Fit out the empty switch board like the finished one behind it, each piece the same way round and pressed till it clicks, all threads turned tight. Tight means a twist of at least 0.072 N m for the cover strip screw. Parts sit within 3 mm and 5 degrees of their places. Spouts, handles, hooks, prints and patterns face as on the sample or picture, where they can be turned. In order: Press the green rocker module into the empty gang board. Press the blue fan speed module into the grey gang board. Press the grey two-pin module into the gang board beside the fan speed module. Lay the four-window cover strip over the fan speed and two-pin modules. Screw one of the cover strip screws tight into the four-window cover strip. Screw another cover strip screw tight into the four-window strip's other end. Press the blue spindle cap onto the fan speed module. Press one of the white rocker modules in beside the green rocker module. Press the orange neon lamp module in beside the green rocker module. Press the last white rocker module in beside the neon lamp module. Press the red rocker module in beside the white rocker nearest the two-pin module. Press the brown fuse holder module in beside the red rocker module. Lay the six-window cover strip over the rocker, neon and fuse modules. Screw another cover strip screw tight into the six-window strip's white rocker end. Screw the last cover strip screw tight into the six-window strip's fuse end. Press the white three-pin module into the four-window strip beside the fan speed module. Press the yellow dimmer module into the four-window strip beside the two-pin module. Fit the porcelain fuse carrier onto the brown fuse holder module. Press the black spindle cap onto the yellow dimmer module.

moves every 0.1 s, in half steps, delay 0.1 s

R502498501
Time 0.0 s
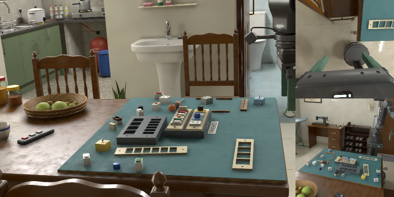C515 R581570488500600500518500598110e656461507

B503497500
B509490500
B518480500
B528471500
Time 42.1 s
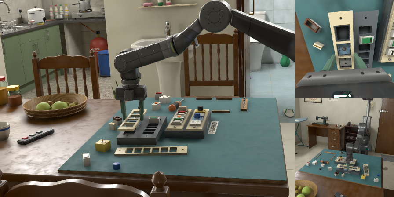C515 R481623637500600500598500480057e557526600

R504502498
R503506500
R502508501
R501506498
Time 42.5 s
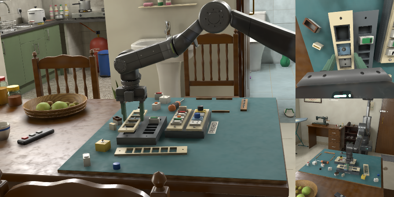C515 R481624637501600501598500480057e557527600

hold
hold
hold
R501504498
R501510498
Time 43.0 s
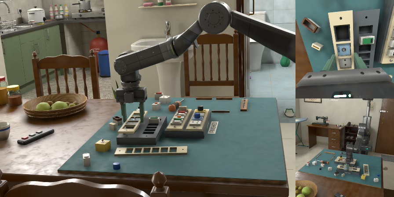C515 R481625637501600501598500480057e557527600

R501512498
R502510501
R502508501
R501506498
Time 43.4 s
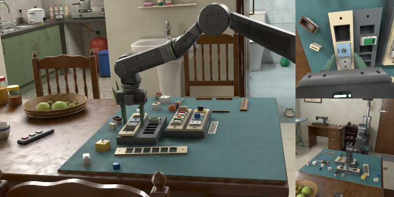C515 R481627637501600501598500480057e556529600

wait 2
R503498500
hold
R503498500502498501510
R503498500502500501507
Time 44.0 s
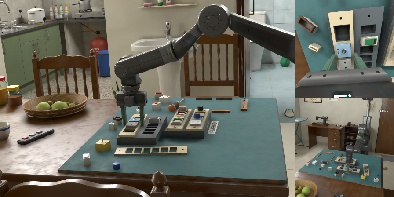C515 R481628637500600501598500480057e556529600

R501500498500500500500
hold
R501498498
R503490500
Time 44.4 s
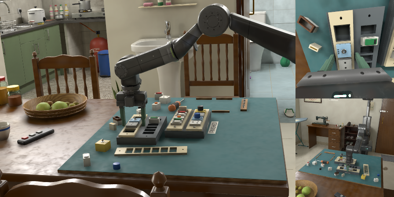C515 R481628637500600501598500480064e556529600

R503482500
R506464502500498500500
R513448503500494500500
R536448513500482500500
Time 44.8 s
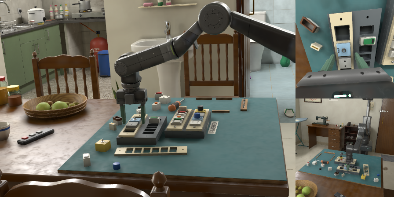C515 R481625637500600501598500481064e557527600

R563460525500468500500
R590478537500454500500
R607490544500444500500
R619498549501440498500
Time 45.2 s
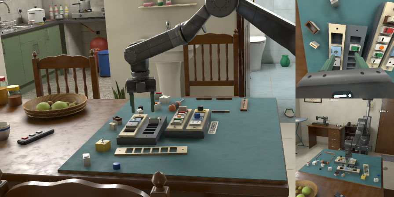C515 R493616643500600501600500503064e564512602

R620498550501438498500
R620498547498438499500
R619498549498438499500
R620498550501438498500
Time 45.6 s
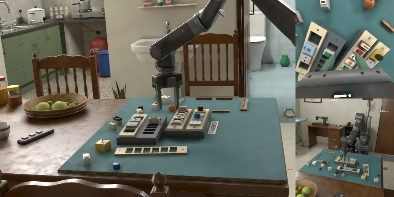C515 R519616654500600500588500547064e576499609

R620498547501438498500
R620498547500438500500
R619498549500436500500
R619498549501436498500
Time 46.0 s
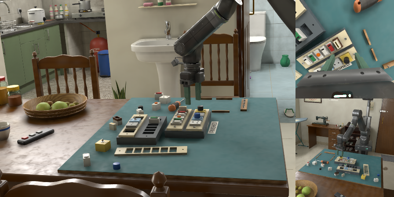C515 R544616665499600500558500582064e588491617

R619498549501438498500
R620498547500438497500
R620500547498438499500
R614504545500440500500
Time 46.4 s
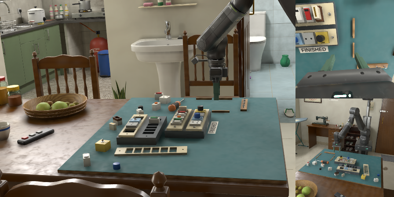C515 R570616676500600500515500599064e600486625

R606510543503444500500
R586528534501454498500
R565542526501464498500
R538538514500478500500
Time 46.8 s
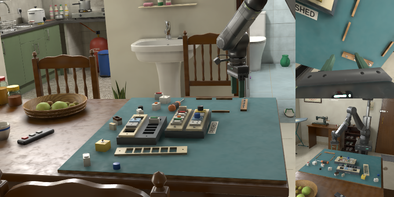C515 R592620685500600500475500597064e610486634

R520522504500490500500
R507508501
hold
hold
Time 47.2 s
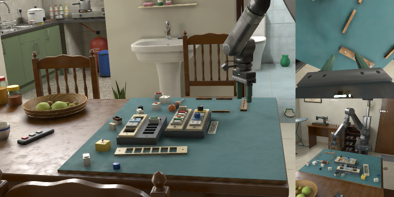C515 R597625688500600499465500594064e611489639

hold
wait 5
R501500498500500500460
R501502498500500500460
R500508497500500500460
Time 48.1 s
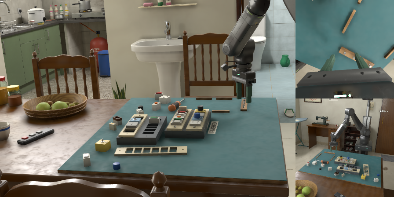C515 R597626688500600500465500594064e611489639

R500514497
R500518497
R501518498500500500475
R501514498
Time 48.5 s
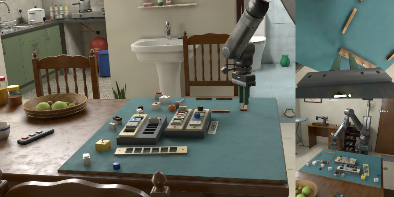C515 R597629688500600499465501594024e610491640

R500508500
hold
hold
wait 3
R503498497502500501480
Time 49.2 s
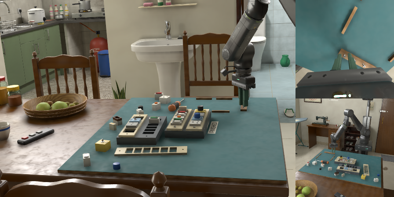C515 R597631688500600499465501594020e609493641

hold
hold
hold
hold
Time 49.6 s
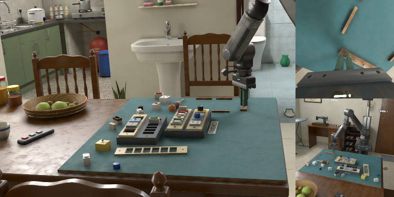C515 R597631688499600500465500594008e609493641

hold
R500494497
R500488497
R501480498
R501474498
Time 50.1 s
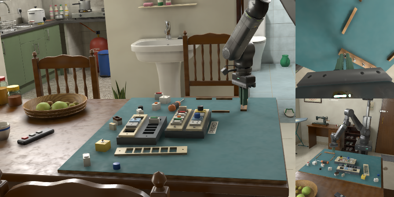C515 R597629688500600500465500594007e610492641

R497474497500498500500
R490478497500494500500
R470472493500482500500
R441458486500466500500
